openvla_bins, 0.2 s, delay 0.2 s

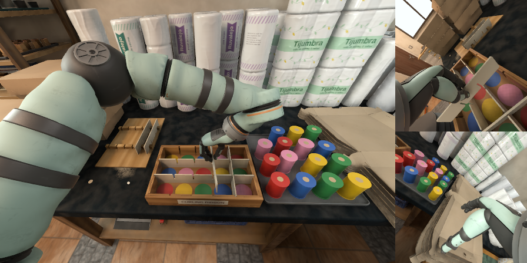R 494 136 174, 5 76 65, 24 -64 73, 81, tips 13 -10 103, 18 89 104, 3 90 105. L 43 73 438, 6 76 65, 100 -1 -7, 0, tips 13 -32 104, 18 -45 105, 4 -44 106. Base. Head 14 29. Camera 450, -5 -76 -65

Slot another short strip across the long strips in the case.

128 128 128 128 128 128 255 128 128 128 128 128 128 128 128 128 128 131 132 127 132 134 0 128 128 128 128 128 128 128 128 128 128 128 128 128 128
